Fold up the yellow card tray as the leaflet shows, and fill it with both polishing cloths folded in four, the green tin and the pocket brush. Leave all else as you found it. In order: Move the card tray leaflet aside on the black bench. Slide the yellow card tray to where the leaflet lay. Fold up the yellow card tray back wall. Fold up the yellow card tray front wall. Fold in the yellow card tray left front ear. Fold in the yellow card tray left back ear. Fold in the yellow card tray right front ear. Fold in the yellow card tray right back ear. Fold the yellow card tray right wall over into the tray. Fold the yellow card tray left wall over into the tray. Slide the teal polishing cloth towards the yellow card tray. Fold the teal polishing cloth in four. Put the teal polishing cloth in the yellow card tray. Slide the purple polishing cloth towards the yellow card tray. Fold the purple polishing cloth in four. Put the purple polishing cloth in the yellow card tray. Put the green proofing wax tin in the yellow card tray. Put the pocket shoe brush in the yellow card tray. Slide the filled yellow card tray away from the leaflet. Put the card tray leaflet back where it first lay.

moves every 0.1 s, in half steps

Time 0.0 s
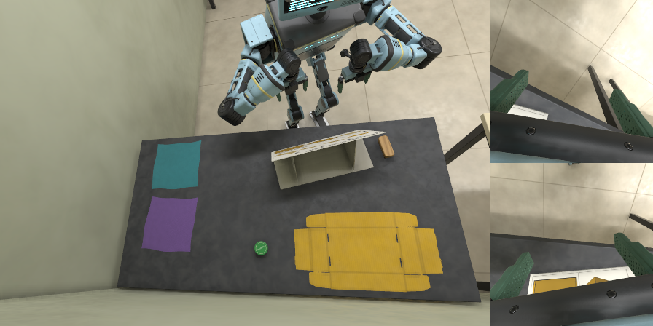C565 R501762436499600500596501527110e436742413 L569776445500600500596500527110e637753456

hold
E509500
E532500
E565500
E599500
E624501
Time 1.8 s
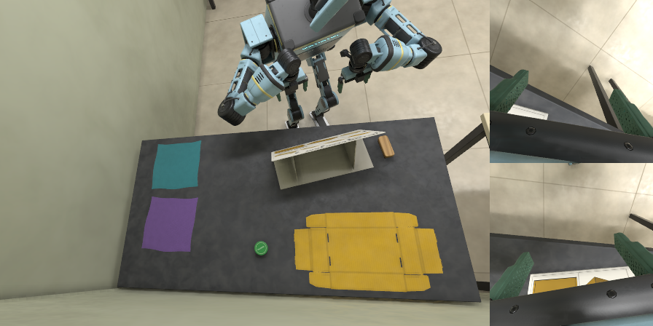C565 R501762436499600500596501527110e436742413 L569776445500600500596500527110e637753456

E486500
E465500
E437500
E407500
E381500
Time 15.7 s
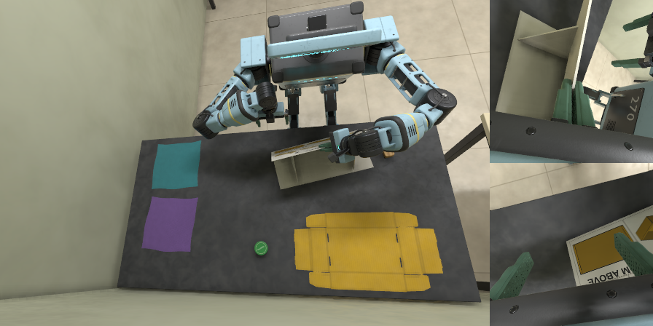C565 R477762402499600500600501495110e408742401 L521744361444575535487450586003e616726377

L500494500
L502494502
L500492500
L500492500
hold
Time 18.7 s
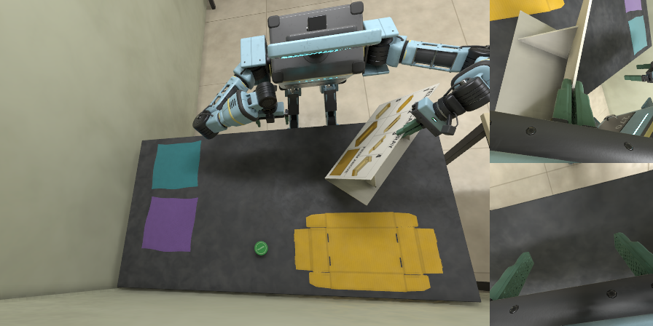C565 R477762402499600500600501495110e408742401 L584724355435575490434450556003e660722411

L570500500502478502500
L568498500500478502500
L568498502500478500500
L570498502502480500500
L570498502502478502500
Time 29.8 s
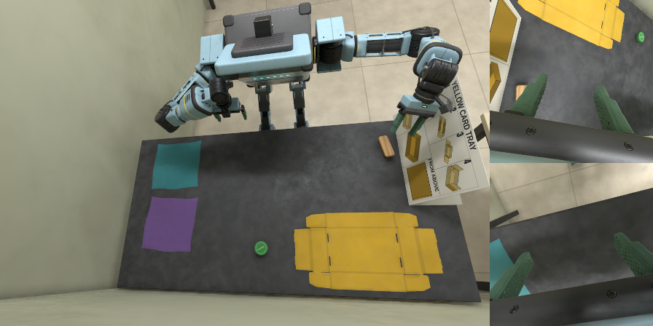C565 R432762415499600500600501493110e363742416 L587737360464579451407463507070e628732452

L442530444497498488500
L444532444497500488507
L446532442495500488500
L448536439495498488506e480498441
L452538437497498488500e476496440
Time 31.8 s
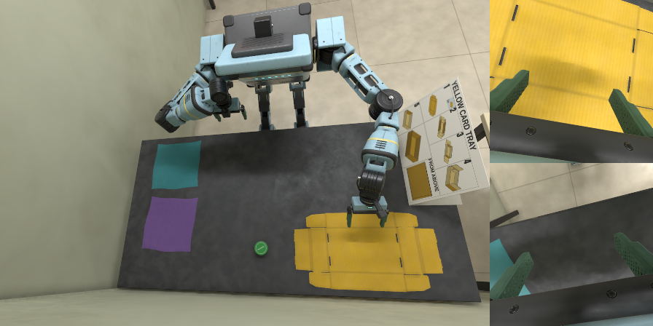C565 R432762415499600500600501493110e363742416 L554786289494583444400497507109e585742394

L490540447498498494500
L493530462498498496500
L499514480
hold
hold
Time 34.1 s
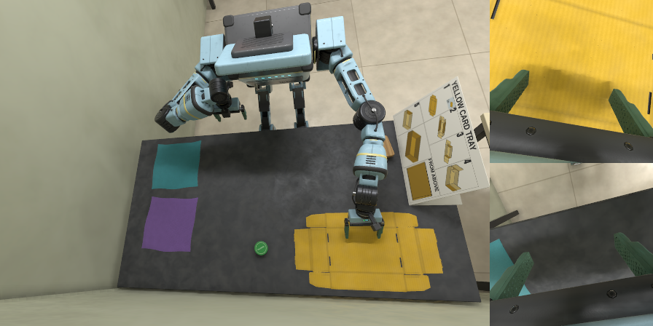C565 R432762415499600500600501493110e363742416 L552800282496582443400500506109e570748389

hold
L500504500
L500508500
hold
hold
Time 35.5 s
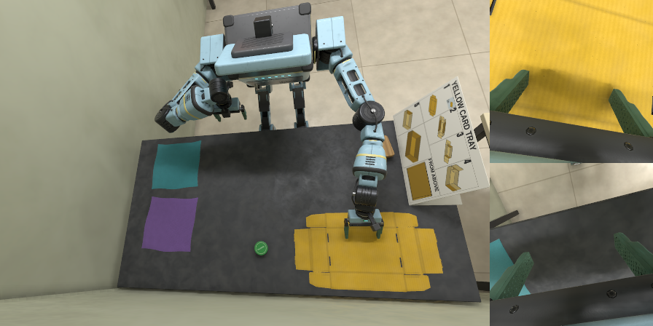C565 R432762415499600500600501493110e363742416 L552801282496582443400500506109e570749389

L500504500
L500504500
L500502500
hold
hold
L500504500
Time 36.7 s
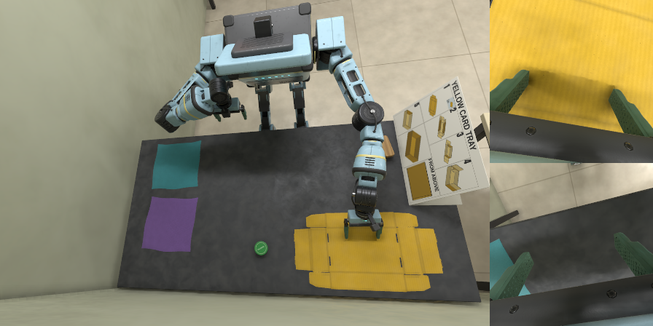C565 R432762415499600500600501493110e363742416 L553803282496582443400500506109e570750389

hold
hold
L500506500
L500510500
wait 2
L494510502
L486510503
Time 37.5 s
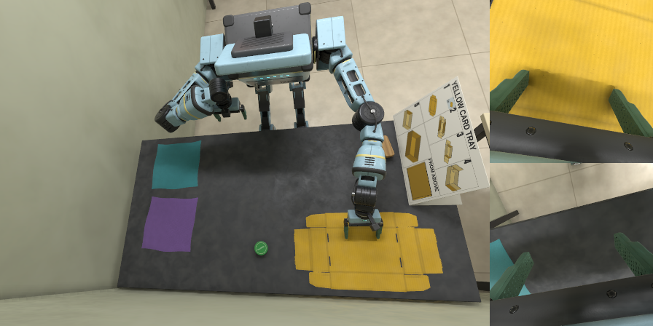C565 R432762416499600500600501493110e363742416 L552803282496582442400500506108e570750389

L472510506
L464510508
L461510511
L463510511
L463510513
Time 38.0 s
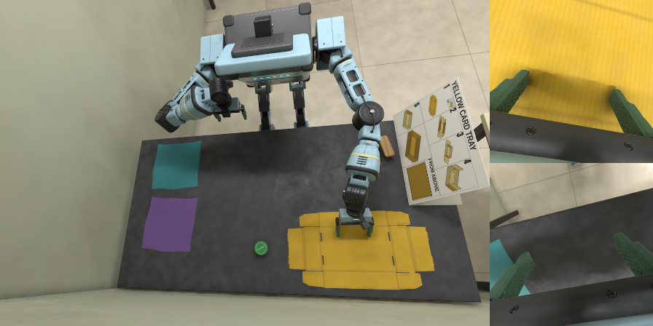C565 R432762416499600500600501493110e363742416 L544803284496582442400500506109e570750389

L463510515
L467510518
L467510520
L470510524
L472510526
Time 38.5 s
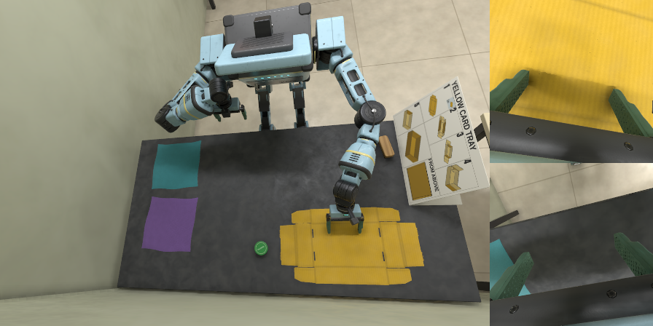C565 R432762416499600500600501493110e363742416 L536803289496581442400500506109e572750390

L476510530
L478510532
L480510531
L480510531
L480510533
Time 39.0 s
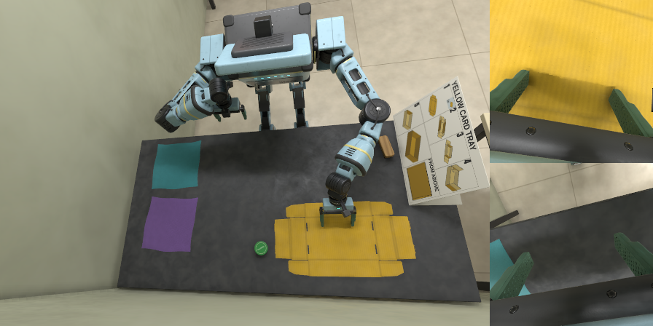C565 R432762416499600500600501493110e363742416 L530803297496581442400500506109e576750391

L480510535504500500500
L482510535
L484510533506500500500
L486510535508500499500
L486510535508502499500
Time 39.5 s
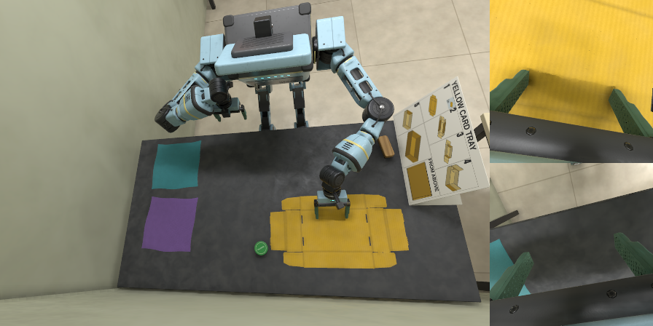C565 R432762416499600500600501493110e363742416 L526803306496583444400500506109e580750393

L486510535508502499500
L488510537508500499500
L488510537508500499500
L488510535508500499500e506494502
L490510529
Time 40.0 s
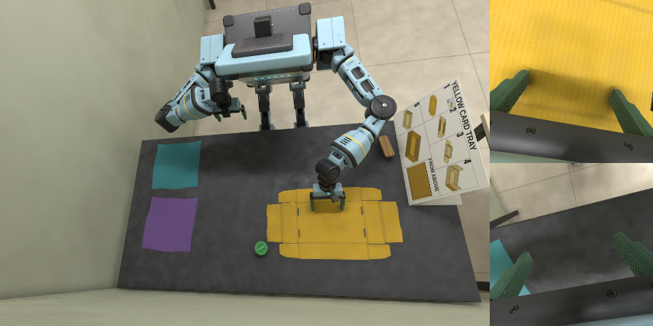C565 R432762416499600500600501493110e363742416 L523803314496585448400500506109e582749394

L494510522506500500500
hold
L500510506
L500510504
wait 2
L495510510504500500500
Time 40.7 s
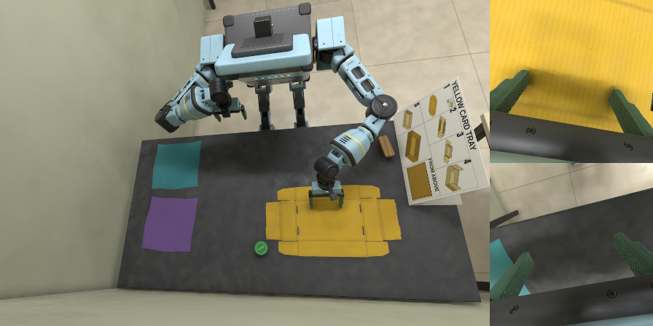C565 R432762416499600500600501493110e363742416 L522803316497586449400500506109e583749394

L489510521506500500500
L482510529508500499500
L478510536508500499500
L475510540508500499500
L475510540508502499500
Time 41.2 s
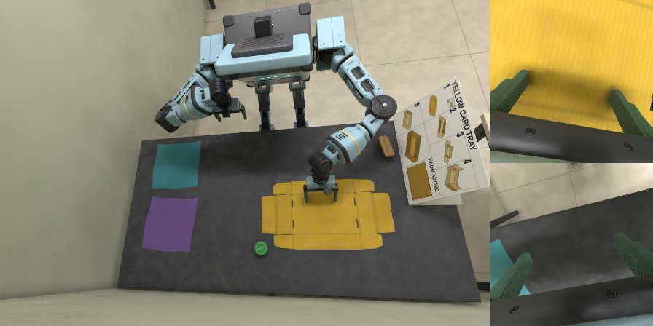C565 R432762416499600500600501493110e363742416 L517803324497588453400500506109e582749394

L475512540510502499500
L475512540510500499500
L473512542508500499500
L475512542508500499500
L475512542510500499500
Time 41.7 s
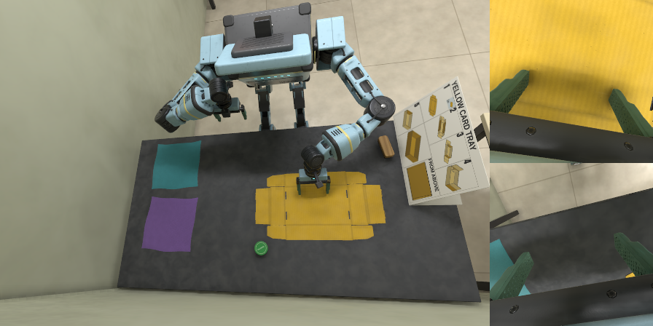C565 R432762416499600500600501493110e363742416 L511803334497591458400500506109e581749393

L475512542510502499500
L477512542508502499500
L477512542508500499500
L477512544508500499500e490500497
L477512544508500499500
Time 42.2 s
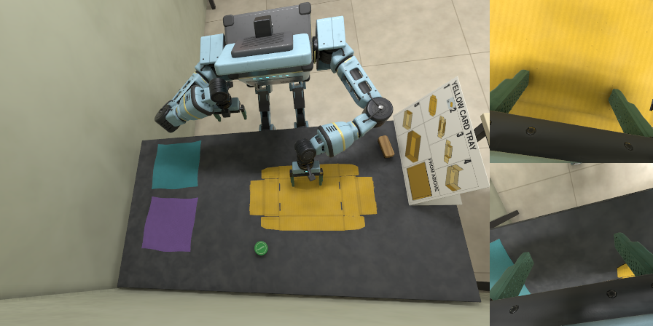C565 R432761416499600500600501493110e363742416 L505803345497593463400500506108e579750392

L479512544508500499500
L479512544510500499500
L479512546510502499500
L479512546508502499500
L481512545508500499500
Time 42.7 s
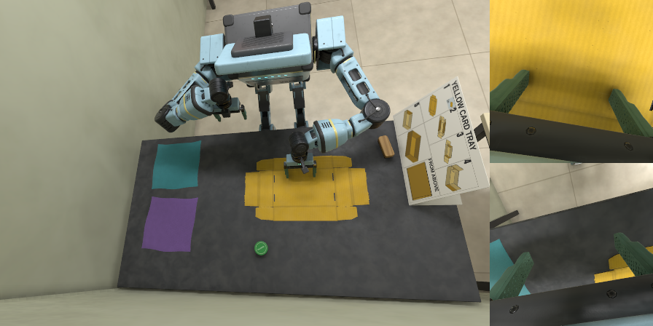C565 R432762416499600500600501493110e363742416 L500804355498595467400500506108e576750391

L481512543508500499500
L481512543508500499500
L479512546510500499500
L479512546
L479512546508502499500e486504495
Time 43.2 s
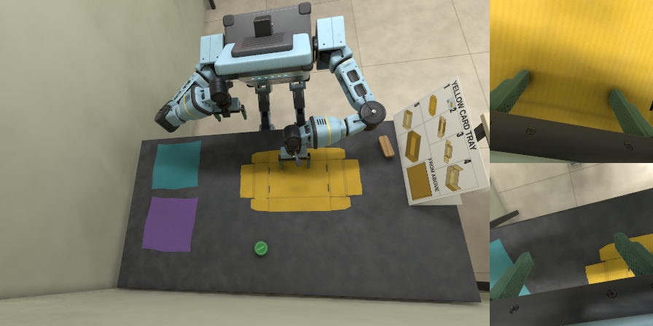C565 R432762416499600500600501493110e363742416 L494804366498596472400500506108e572752390

L481512545508502499500
L481512545508500499500
L481512545508500499500
L479512546510500499500
L479512546
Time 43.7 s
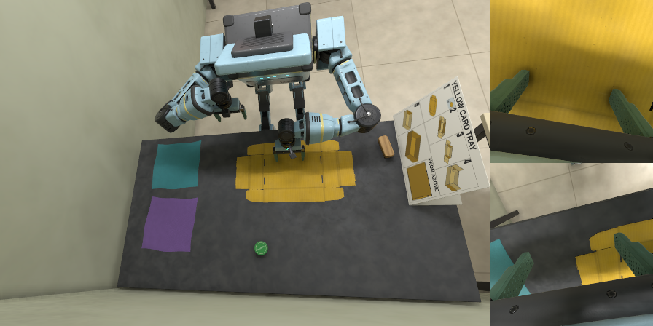C565 R432762416499600500600501493110e363742416 L490804376498597477400500506108e568752389

L481512543508502499500
L481512545508502499500
L481512545508500499500
L479512546508500499500
L481512545508500499500
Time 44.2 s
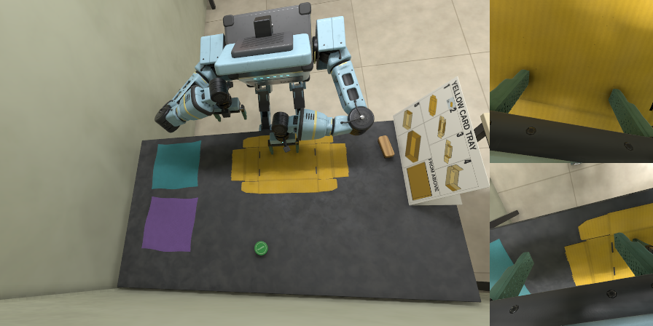C565 R432762416499600500600501493110e363742416 L484804388499598482400500506108e562754388

L481512545508500499500
L481512545508502499500e476508498
L481512545508502499500
L481512543508500499500
L484512537
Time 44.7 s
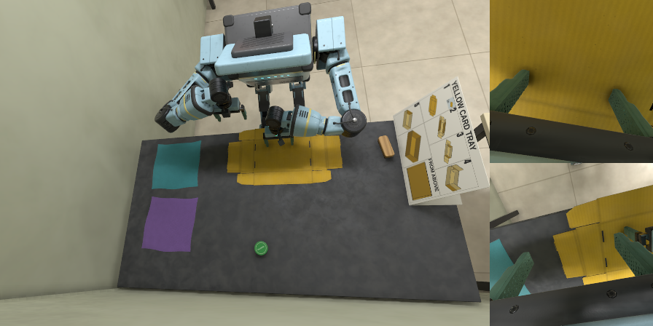C565 R432762416499600500600501493110e363742416 L480804398499599488400500506108e555756387

L488512527504500500500
L493512517504502500500
hold
L500512504
hold
L500508504
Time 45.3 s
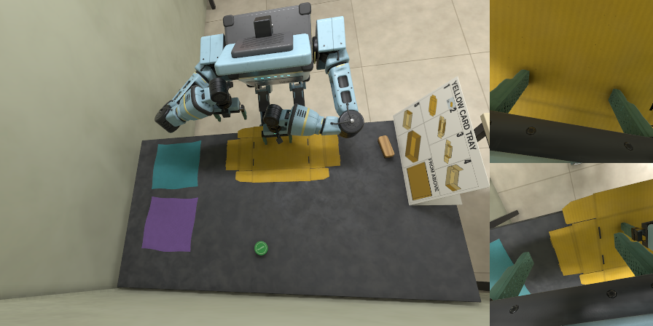C565 R432762415499600500600501493110e363742416 L479804401499599489400500506109e553757387

L500494502502500500500
L500476500502502500500
L505458488502512500500
L510456477502524500500
R504504496502506498500e496496504 L514470469502530500500
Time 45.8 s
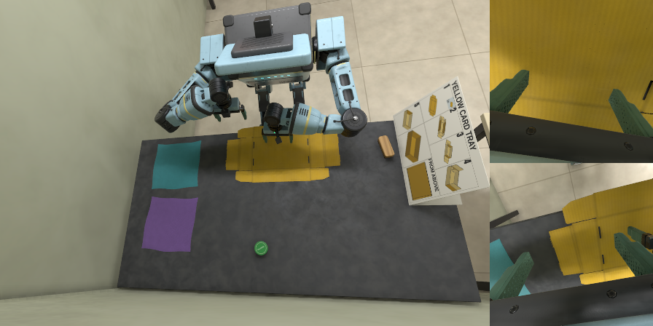C565 R432762416499600500600501493110e363742416 L480797399498600490401500515109e555752386

R508508493502514498494e494490504 L516486467502534500500
R511512489504524496500e494486506 L516496467504536498500
R515514485504530496490e490482507 L516500469504536498500
R517516483504534494500e491480509 L516500469502534500500
R519516485506534494496e492480507 L518500469502536500497
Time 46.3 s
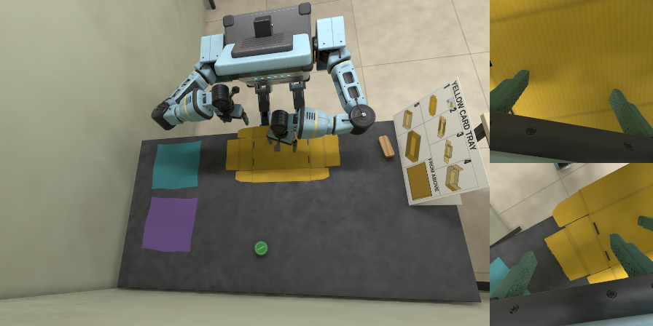C565 R435765412504600503595498468095e361738417 L484795389497600494413500549109e562750387

R519516485506532494500e492480507 L516498469502536500500
R517516485504532494496e494480506 L516500469502536500500
R517516485504532494500e498492502 L516500469502536498500
R517516483506534494495 L516500469504536498500
R517514483506534494500 L516500469504534500500
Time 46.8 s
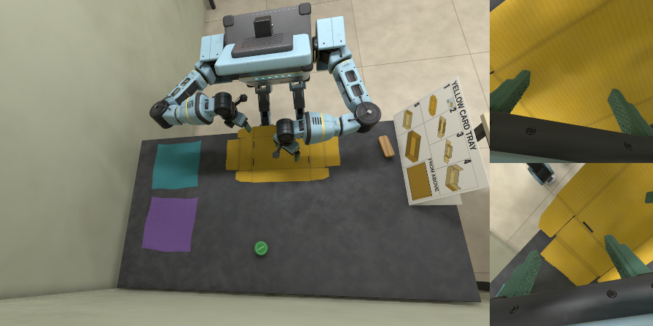C565 R440770407510599506580495440086e361735418 L488795381496600498434499575106e566748388

R517514483504532494496 L516500469502534500503
R519516485504532494500 L516500471502536500500
R517518485506532494496 L518498469502536500496
R517516483506532494500 L518498469502536498500
R517516483504532494495 L516500469502534498494
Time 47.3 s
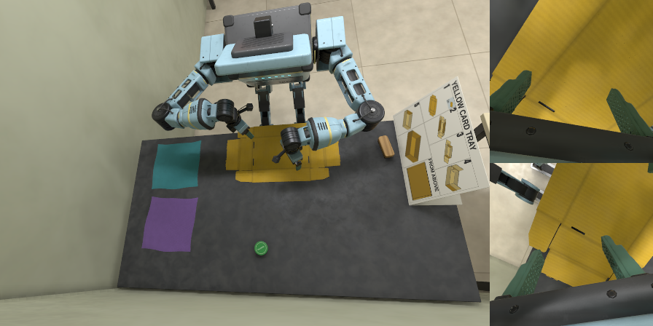C565 R445774403518598506558494419073e362739417 L493795372497600502463498593102e569747388

R517516483504534494500 L516500469502534500500
R517516483504534494496 L518500469504536500500
R519516483506532494500e504504498 L518500469504536500500
R519518483506532494496 L516502469502536498500
R519518483504532494500 L516510465502536498503
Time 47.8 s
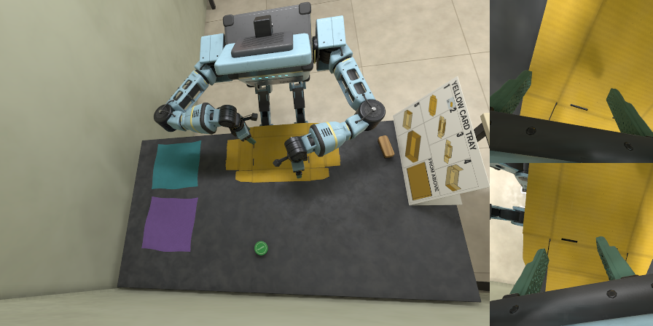C565 R450779398524597503530496405065e363741416 L497795364499600505495495600102e570746388

R519522483504532494496 L516520465502532498500
R521524481506532494500 L510530471502520500495
R525528478506534496495 L503534482500508500500
R530536476504534496500 L499524490
R534546476504530494500
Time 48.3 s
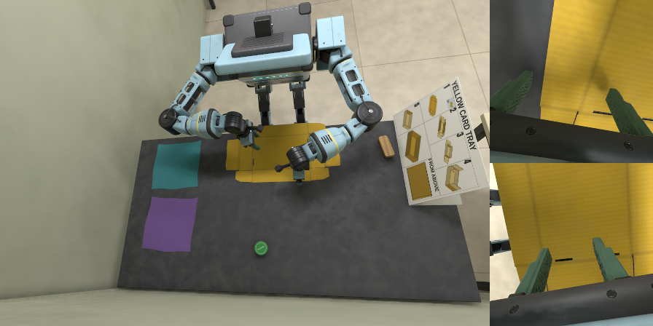C565 R457787393529596499499499400056e366746414 L499802358500600506508494599100e568748388

R537558477502520496500
R539564479502510498500
R533558484
R523542488
R512522495e508506495
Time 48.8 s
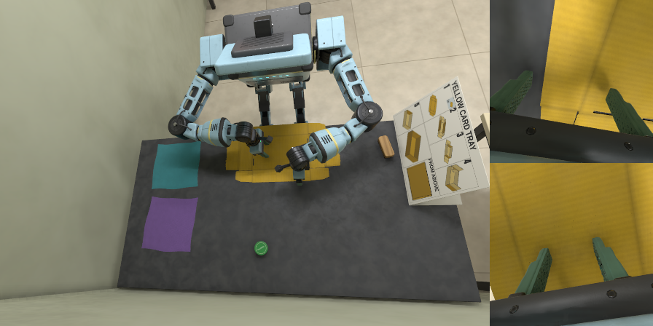C565 R465801388530595498492501400056e373755410 L499802358500600506508494600100e568748388

hold
hold
hold
R500506500 L500504504
R500512500 L500508506
R500514500 L500510504
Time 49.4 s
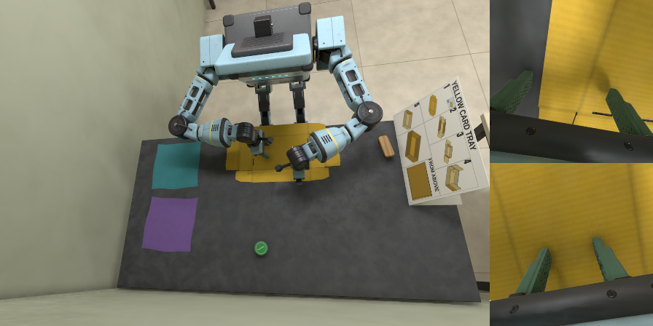C565 R465803388530595498492500400056e373755410 L499802359500600506508494600100e568749388

R500512500 L500508500
R500510500 L500506500
R500512500 L500504500
R500512500500500500500
hold
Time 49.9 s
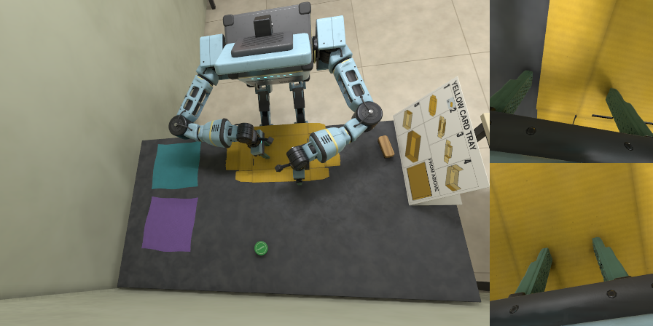C565 R465804388531595497492500400056e373756410 L499804359500600506508494600100e568749389

L500502498
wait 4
L500502500
hold
hold
hold
L500502498
L500504498
hold
hold
L500502502
L500502506
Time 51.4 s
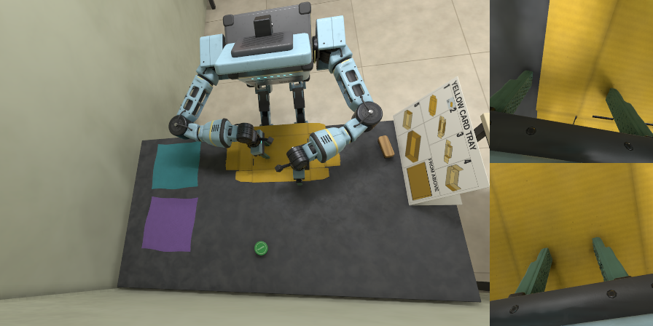C565 R465804388531595497492500400056e373756410 L499804359500600506508494600100e569749389

L501502510
L501502512
L501502510
L501502508
L500502506
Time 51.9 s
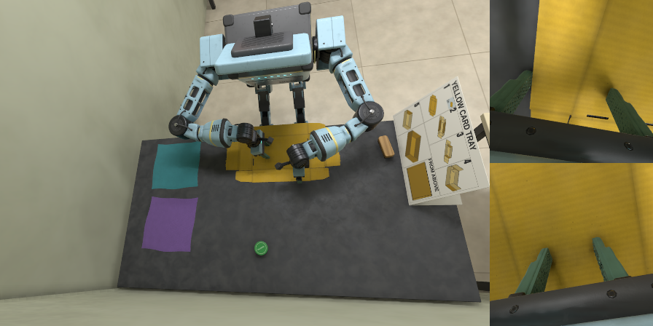C565 R465804388531595498492500400056e373756410 L499804361500600505508495600100e570750389

hold
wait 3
L500500504
hold
L500498504
L498496502
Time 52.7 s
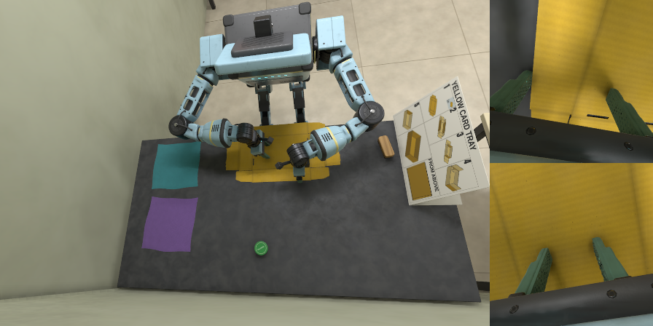C565 R465804388531595498493500400056e373756410 L500804362501600505507495600101e570750389

L498494502
L498492502
L498490502
L498488502
L498488504
